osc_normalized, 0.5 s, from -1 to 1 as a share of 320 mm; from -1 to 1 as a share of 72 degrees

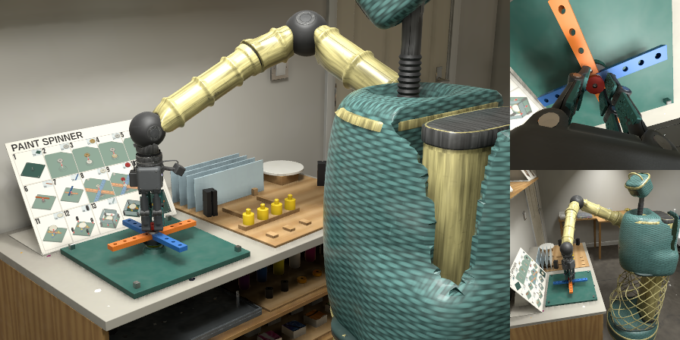R 604 277 94, -1 0 -100, -82 57 0, 27. Base. Camera -880 1062 731, 77 -57 -29, -60 -80 -1

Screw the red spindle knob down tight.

[0.000, 0.000, -0.002, -0.005, -0.007, -0.703, 0.62, 0.000, 0.000, 0.000]
